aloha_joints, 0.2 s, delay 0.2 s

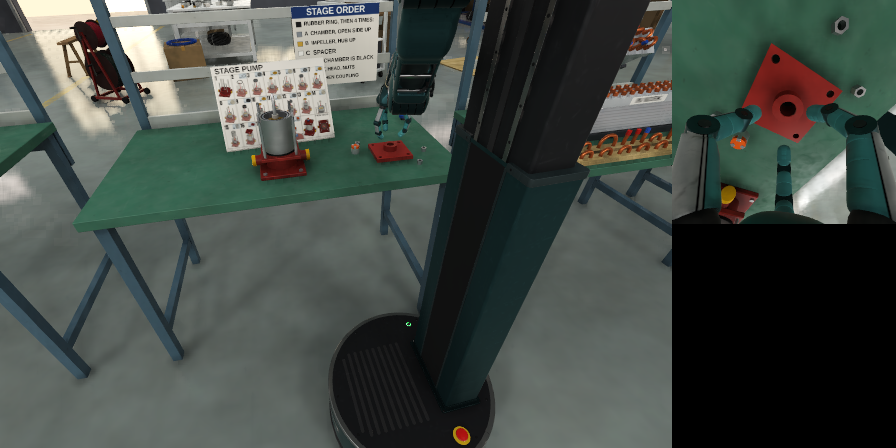R joints 110 40 59 13 -61 161, -91 -549 865, 1 1 -100, 4 100 1, 61, tips 0 -39 152, 34 19 152, -34 20 152. Torso joints 696. Base. Camera 327 488 1328, -16 -77 -62, -97 23 -3
[1.912, 0.697, 1.026, 0.226, -1.069, 2.801, 0.42, 0.000, -0.039, 0.152, 0.034, 0.019, 0.152, -0.034, 0.020, 0.152, 0.696, 0.000, 0.000, 0.000]

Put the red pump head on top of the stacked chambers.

[1.911, 0.688, 1.000, 0.223, -1.017, 2.794, 0.41, 0.000, -0.039, 0.152, 0.034, 0.020, 0.153, -0.034, 0.020, 0.152, 0.696, 0.000, 0.000, 0.000]
